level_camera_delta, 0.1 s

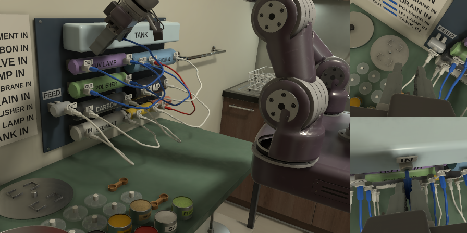R -166 111 1104, -45 75 49, 52 -22 82, 11. L -188 122 877, -65 75 9, 13 -1 99, 21. Base. Camera 1398, 2 32 95, 100 -6 0

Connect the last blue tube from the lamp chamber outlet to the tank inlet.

R492501506500500500489 L500500500 B500500500
